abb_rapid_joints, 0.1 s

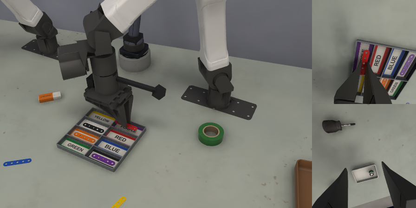R joints -1 27 70 85 87 0, 399 -295 127, -4 5 -100, 2 100 5, 75. L joints 46 9 116 55 90 -45, 266 132 30, 0 0 -100, 100 -2 0, 12. Camera 770 496 627, -66 -36 -66, -47 88 -2
T_ROB_R: MoveAbsJ [-0.8,27.3,69.7,85.1,87.0,0.2], vmax, fine, tool0;
T_ROB_R: g_MoveTo 75.0;
T_ROB_L: MoveAbsJ [46.0,8.7,116.4,54.9,90.2,-45.1], vmax, fine, tool0;
T_ROB_L: g_MoveTo 11.6;

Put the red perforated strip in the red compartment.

T_ROB_L: MoveAbsJ [45.9,8.4,115.6,56.5,90.2,-45.1], vmax, fine, tool0;
T_ROB_L: g_MoveTo 8.0;
